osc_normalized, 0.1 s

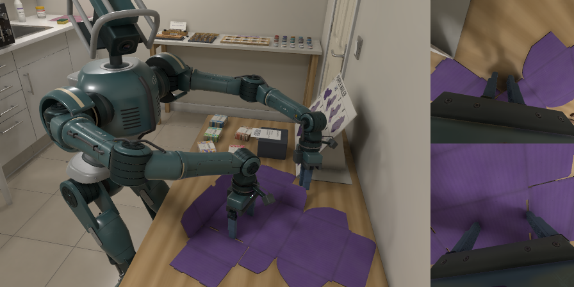R 513 -50 15, 1 0 -100, -1 -100 0, 100. L 618 180 50, 7 -18 -98, 59 -78 19, 22. Base. Camera 822 -729 706, -44 74 -50, 85 52 1

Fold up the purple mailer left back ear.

[0.000, 0.000, 0.000, 0.000, 0.000, 0.000, -0.82, 0.004, -0.032, 0.021, -0.040, -0.072, -0.153, 0.60, 0.000, 0.000, 0.000]
